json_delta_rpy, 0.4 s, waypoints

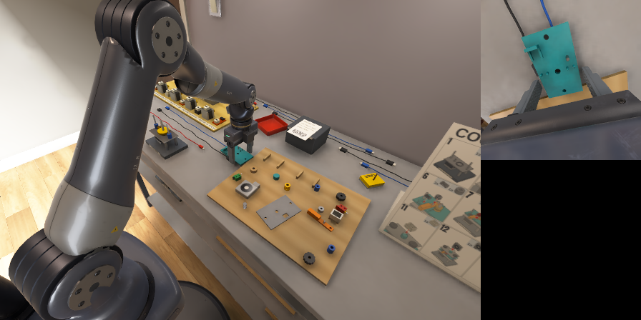R 574 44 22, -1 0 -100, 98 -19 -1, 74. Base. Camera 99 -297 522, 60 44 -67, 59 -81 0

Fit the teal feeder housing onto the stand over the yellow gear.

{"arm": {"position": {"x": -0.4, "y": -0.1, "z": 1.0}, "rotation": {"roll": 0.2, "pitch": 0.1, "yaw": 0.6}, "grip": 0.47}, "base": {"forward": 0.0, "left": -0.1, "turn_left": 0.0}}
